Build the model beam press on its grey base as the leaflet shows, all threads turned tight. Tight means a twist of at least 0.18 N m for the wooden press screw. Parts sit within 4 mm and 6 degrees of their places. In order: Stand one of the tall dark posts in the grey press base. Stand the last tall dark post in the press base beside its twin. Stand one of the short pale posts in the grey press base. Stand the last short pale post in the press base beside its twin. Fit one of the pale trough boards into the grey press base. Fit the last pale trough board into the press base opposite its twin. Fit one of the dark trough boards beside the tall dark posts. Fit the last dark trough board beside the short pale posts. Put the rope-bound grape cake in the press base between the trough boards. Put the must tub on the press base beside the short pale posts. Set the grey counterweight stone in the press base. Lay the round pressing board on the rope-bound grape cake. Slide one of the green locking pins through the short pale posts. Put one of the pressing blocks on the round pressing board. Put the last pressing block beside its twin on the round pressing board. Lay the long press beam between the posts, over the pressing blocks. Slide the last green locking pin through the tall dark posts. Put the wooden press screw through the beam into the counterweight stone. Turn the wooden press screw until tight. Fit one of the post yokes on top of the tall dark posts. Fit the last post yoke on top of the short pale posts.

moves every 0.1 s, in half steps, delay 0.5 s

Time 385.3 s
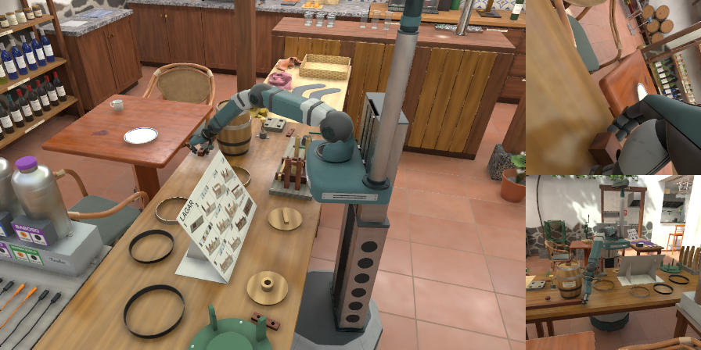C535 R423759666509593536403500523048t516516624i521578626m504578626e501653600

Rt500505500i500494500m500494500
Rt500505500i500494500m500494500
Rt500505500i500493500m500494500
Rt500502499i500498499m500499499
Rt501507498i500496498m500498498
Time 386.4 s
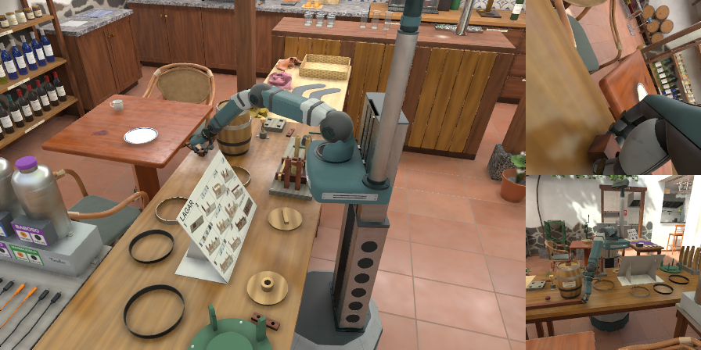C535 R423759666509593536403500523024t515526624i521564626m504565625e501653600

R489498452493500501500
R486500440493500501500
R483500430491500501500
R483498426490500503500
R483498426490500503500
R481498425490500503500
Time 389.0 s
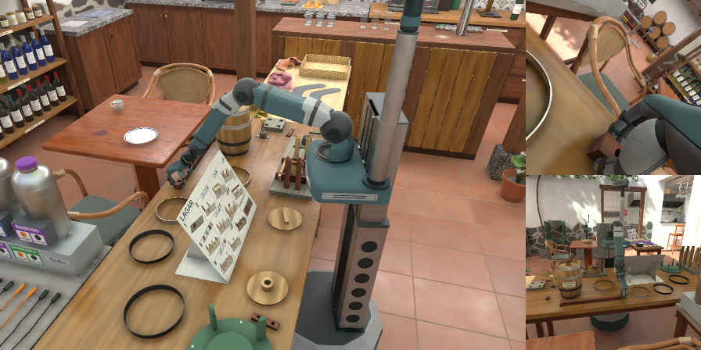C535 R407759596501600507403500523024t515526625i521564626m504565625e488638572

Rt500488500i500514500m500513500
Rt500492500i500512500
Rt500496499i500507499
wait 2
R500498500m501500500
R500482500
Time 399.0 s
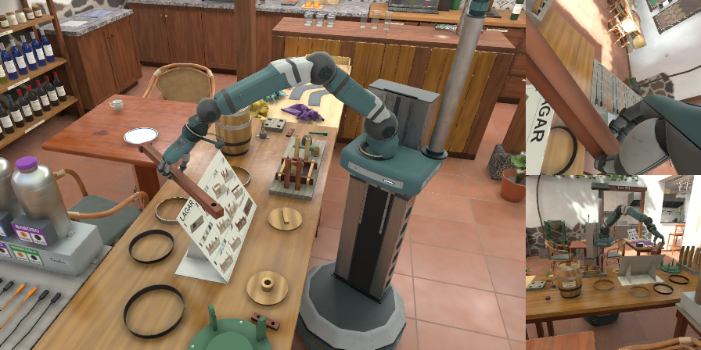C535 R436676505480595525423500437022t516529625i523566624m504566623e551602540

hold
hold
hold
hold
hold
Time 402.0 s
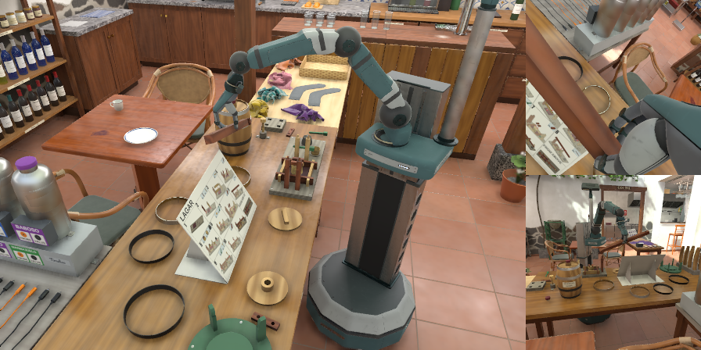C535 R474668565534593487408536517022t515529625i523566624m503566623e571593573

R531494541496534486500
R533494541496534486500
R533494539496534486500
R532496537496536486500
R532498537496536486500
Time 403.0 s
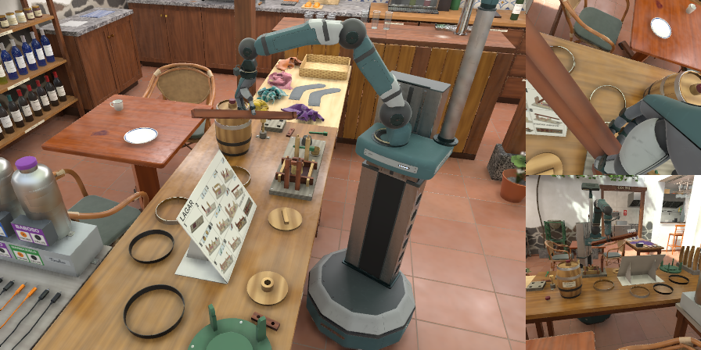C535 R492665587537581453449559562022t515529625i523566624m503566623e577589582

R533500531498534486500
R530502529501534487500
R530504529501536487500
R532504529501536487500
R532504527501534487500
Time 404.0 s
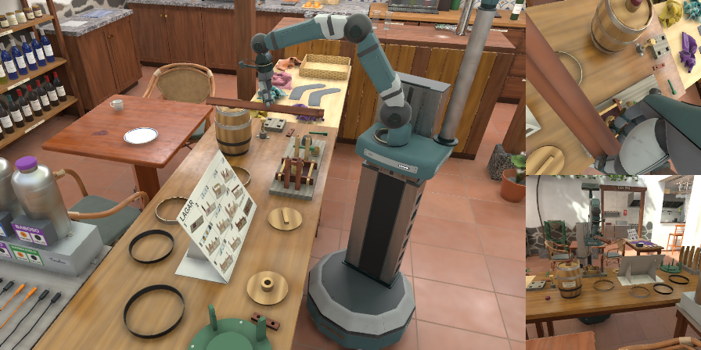C535 R509665604516574434513564576022t515529625i523566624m503566623e583586589

R528514522505534486500
R530514521505534486500
R530514521505534486500
R528516522507534486500
R526520520507534486500
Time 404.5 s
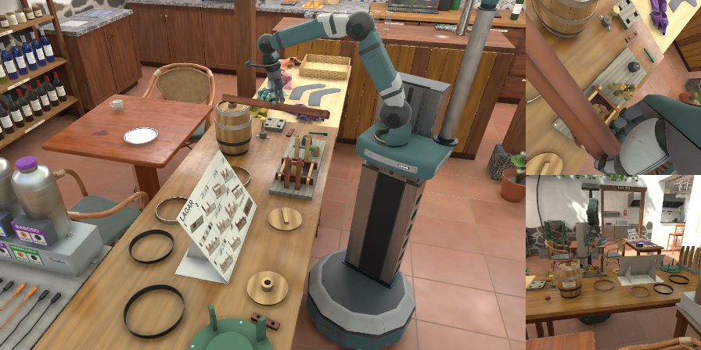C535 R517668611502575434545559567022t515529625i523566624m503566623e585586592

R526522520507534486500
R528522520507534486500
R528524520507534486500
R527526518509534485500
R525530518509534485500
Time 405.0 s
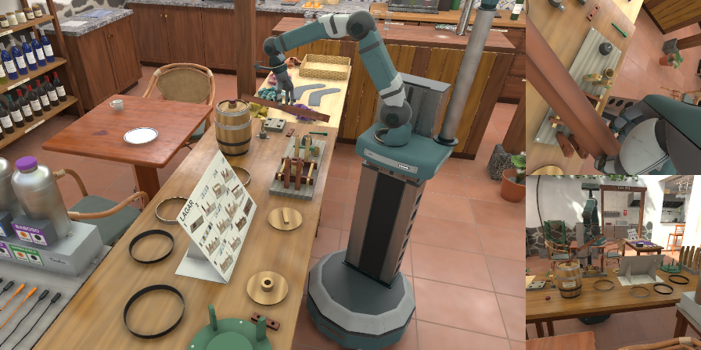C535 R525673618491578439571548551022t515529625i523566624m503566623e586586595

R525532518509532485500
R525534518508532483500
R525536516508532483500
R525540516508532483500
R525542516510532483500
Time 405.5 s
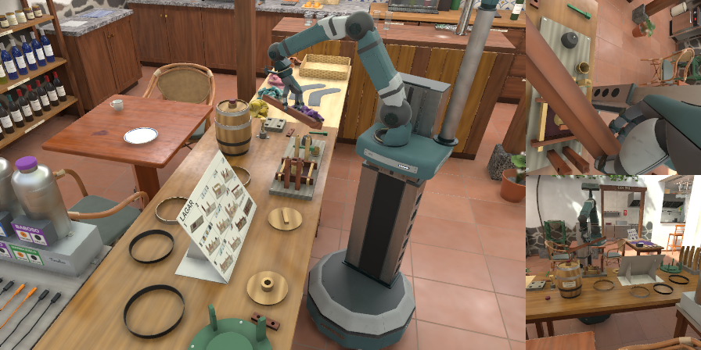C535 R532680624483584449590534527022t515529625i523566624m503566623e586587599

R525546516510532483500
R525546516510532483500
R522544513509528485500
R517538510507522488500
R510520506504512493500
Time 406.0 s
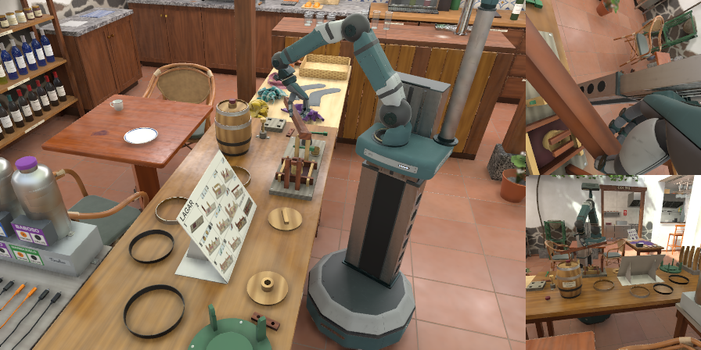C535 R539691630482590461598519499022t515529625i523566624m503566623e583591604

hold
R499498498
hold
R499502498
R498514501496500493500
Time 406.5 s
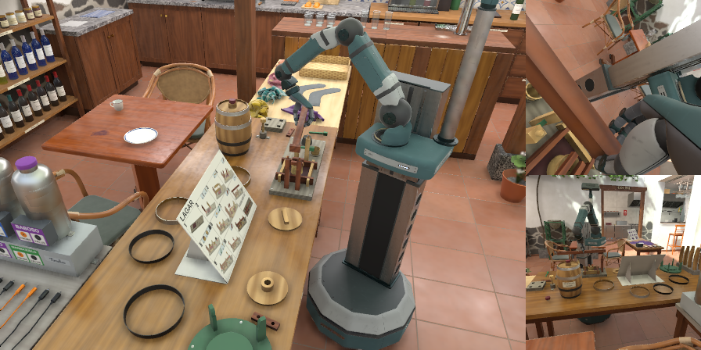C535 R545703635487595472597506475022t515529625i523566624m503566623e580596609

R496530501490502486500
R494544502487502481500
R494548502486502479500
R496542501487502481500
R498534501490500484500
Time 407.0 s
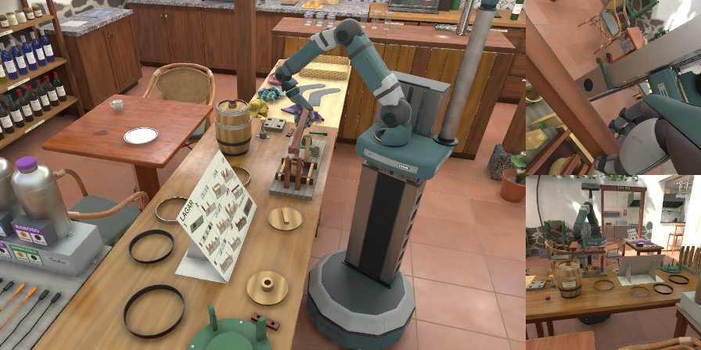C535 R545703635487595472597505475022t515529625i523566624m503566623e578598610

R500524500493500489500
R500516500496500493500
R500508500
hold
R500498500500500500500
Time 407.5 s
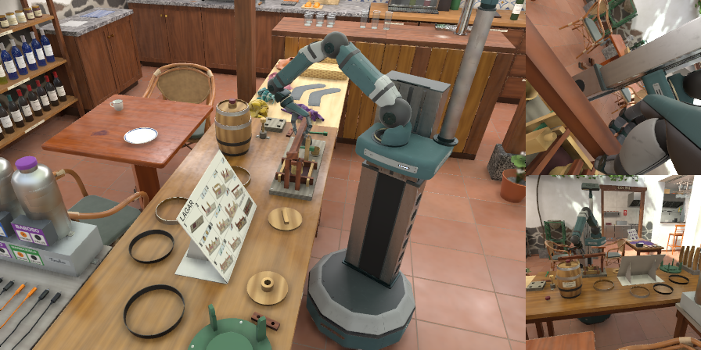C535 R545715635504592461595485474022t515529625i523566624m504566623e568613618

hold
R500500500
R500504500
R500510500
R501510502
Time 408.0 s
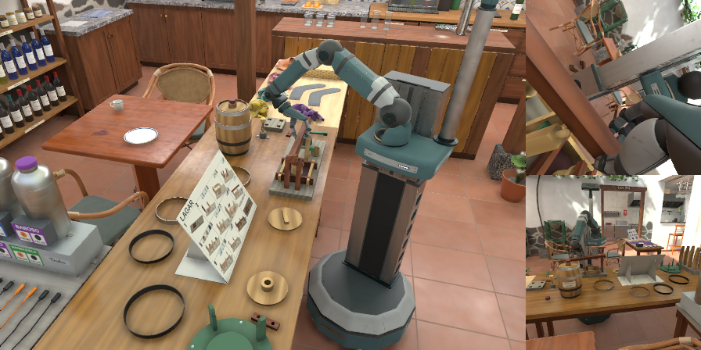C535 R545718634508591458595480474022t515529625i523566624m504566623e566617619

R499508502502502499500
R496506501502500499500
R498506499
R499506498
R500504500498500501500
R500502500
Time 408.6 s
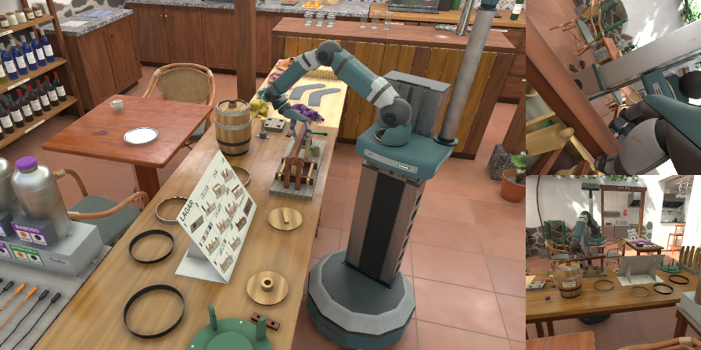C535 R545720635508591459594480474022t515529625i523566624m504566623e565618620

R500500500500500500500
hold
hold
R502500499501500502500
R504500499501500504500
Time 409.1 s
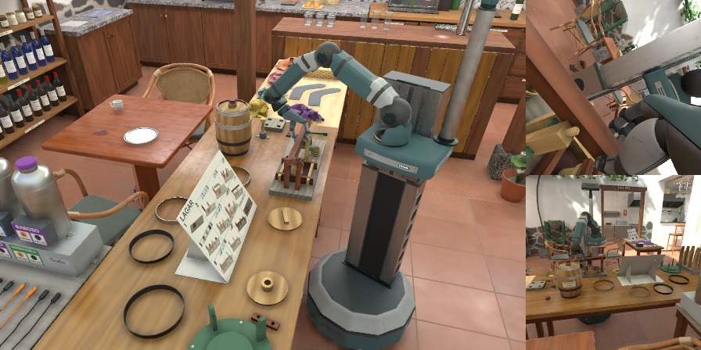C535 R544722635508591459595480475022t515529625i523566624m504566623e565620620

hold
hold
hold
R504506501506502507500
R510512499514502515500
R512512499516502521500
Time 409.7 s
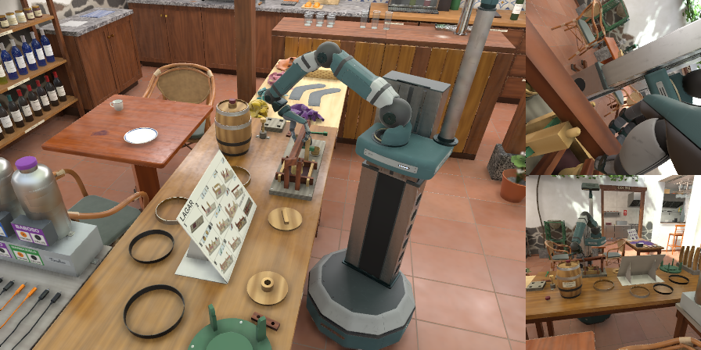C535 R545722635507591459595481475022t515529625i523566624m504566623e565619620

R508512500516502521500
R504516501515500519500
R502518499512500515500
R502524499506500509500
R500530500
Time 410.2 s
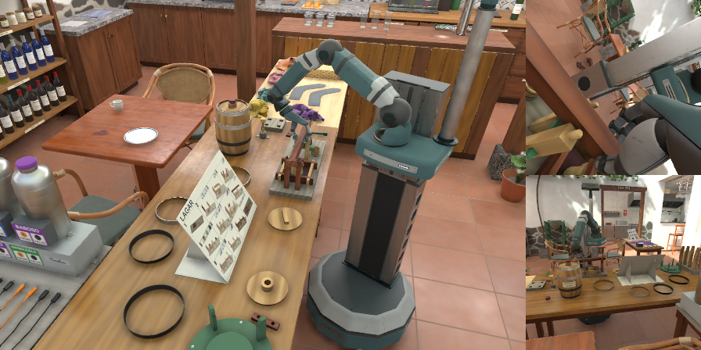C535 R546724635500594465596490473022t515529625i523566624m504566623e568613618

R500528500
R499516498
R499506498
hold
hold
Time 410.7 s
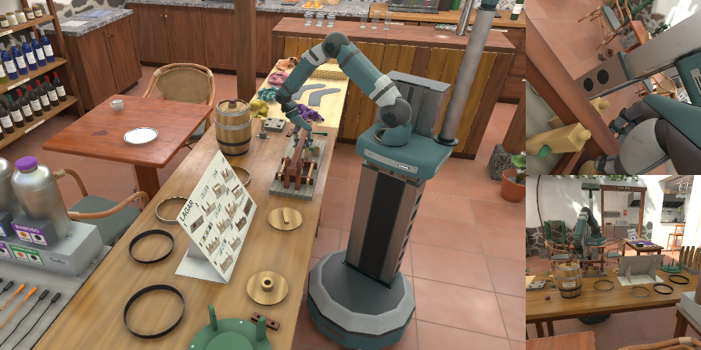C535 R546730635487596474596506472022t515529625i523566624m504566623e570611618

hold
Rt500512497i499494498m500494498
Rt501500500i500499500m500499500
R500500500t500498500i500502500m500502500
Rt500497500i501504500m500504500
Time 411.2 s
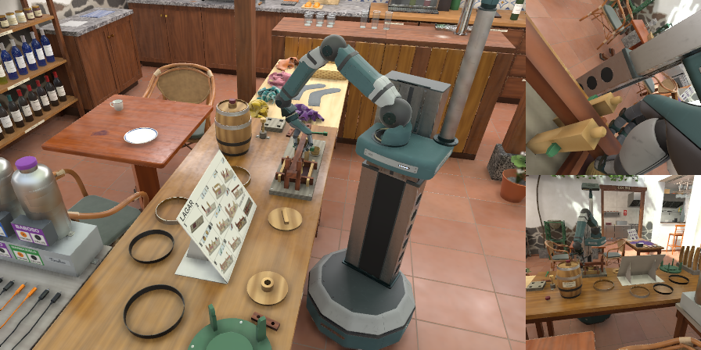C535 R546734635487596474596506472022t515529625i523566624m504566623e569612618

Rt500490499i500509500m500509500
Rt500491499i499509501m500508501
Rt500495499i498503501m501503501
hold
R500492500t500501500m500499501
R500480500
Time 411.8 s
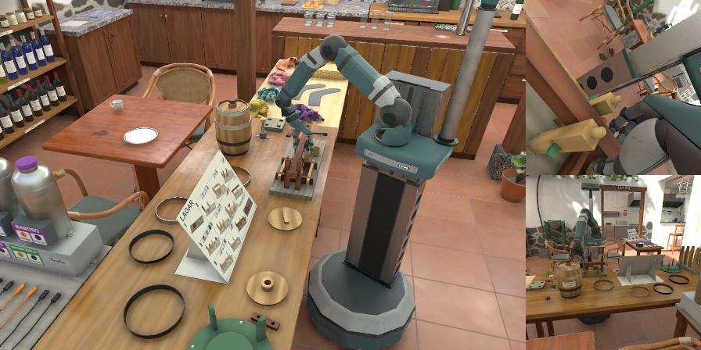C535 R546734635487596474596506472033t515523625i523571624m503571623e569612618

R502466499
R502458499
R500466500
R500484500
hold
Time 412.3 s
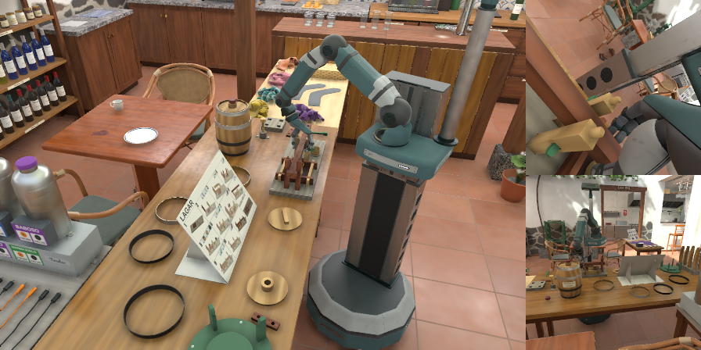C535 R546732635487596474596506472041t515519624i521574625m504575625e570611618

hold
hold
Rt500497501i499505501m501496498
Rt500488502i498515502m501483488
Rt500477500i496523500m502471468
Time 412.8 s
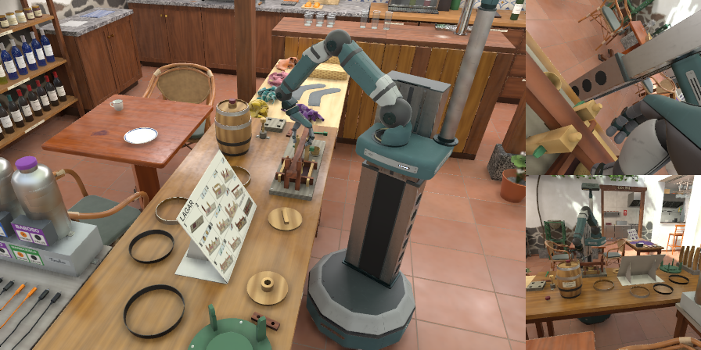C535 R546725635487596474596506472041t515519624i521574625m504575625e572607616

Rt500475498i495522498m502476459
Rt500481497i496516497m502489466
Rm500498486
Rm500499494
Rm500500496
R499496498t500505501i500494501
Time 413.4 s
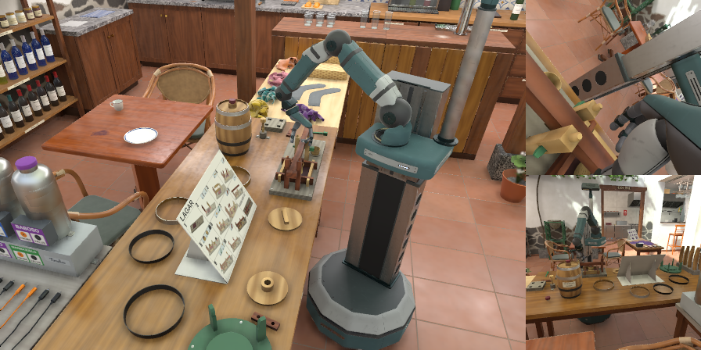C535 R546725635487596474596506472059t515497625i517598626m506546593e572607616

R498474501501498502500t500511501i500487501
R499454502502496506500t500515501i500489500
R495456505502490514500t500513500i500493499
R488470509502482522500t500512500i500491499
R485482514502478524500t500513500i500488500
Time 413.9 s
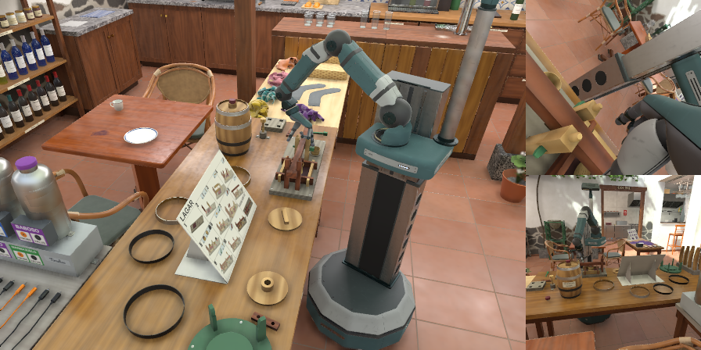C535 R546725635487596474596506472069t515489623i515602625m506544575e572607616

R485486514503478526500t500513500i500488500
R487486514505478526500t500501500i500497500
R485484514504478524500t500505499i500493499m500500499
R485482514506476523500t500502500i500496500m500499500
R485480514508476523500t500503500i500496500
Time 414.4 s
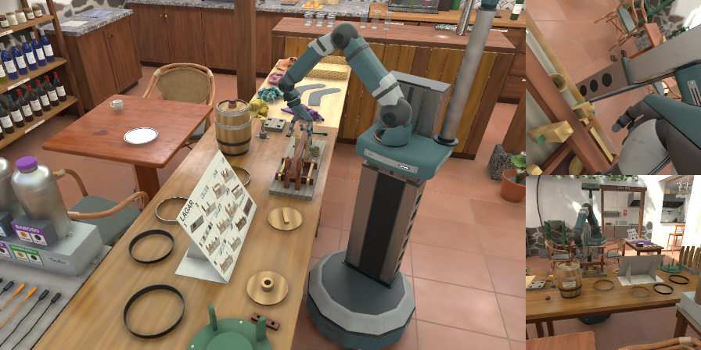C535 R543716637476593473596521484038t515510624i515583625m506544574e578599612

R487478514508476523500t500501500
R488478516510476522500t501512498i501488498m500500498
R486476516510476522500t500502500i499500500m500501500
R486474516511474520500t500507499i500494499m500501499
R488472516511474520500t499496501i499506501m500500501
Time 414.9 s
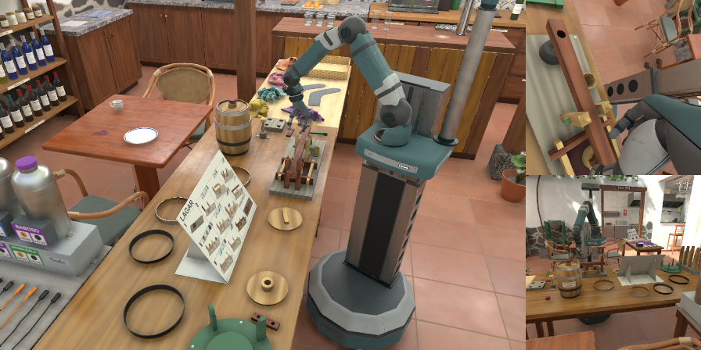C535 R539711641461587471590542506026t515518624i515574625m506543574e584592609

R488472516513474517500i500504501m500500501
R489470515513476517500
R489470515515478517500
R493474512512480513500
R494480510509484510500
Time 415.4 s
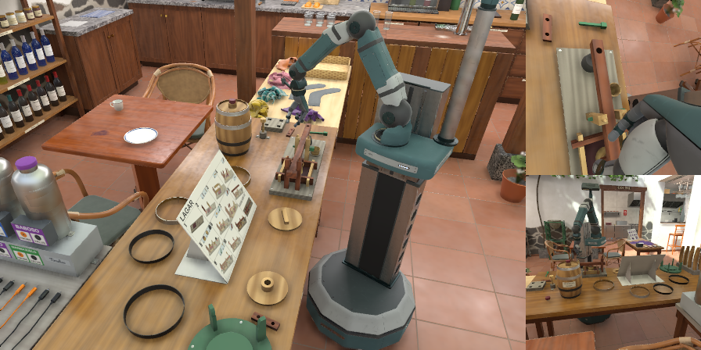C535 R535704646452582468576557532017t515524624i515569625m506544573e591587605

R495490505505492505500
R498496501
hold
hold
B500500499
